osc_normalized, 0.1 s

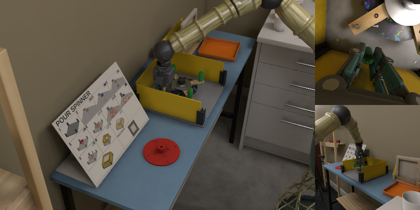R 842 41 67, 0 0 -100, -100 4 0, 20. Base. Camera 331 1327 1173, 30 -71 -64, -92 -38 -1

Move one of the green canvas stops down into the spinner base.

[-0.002, 0.002, -0.038, 0.000, 0.000, 0.000, 1.00, 0.000, 0.000, 0.000]
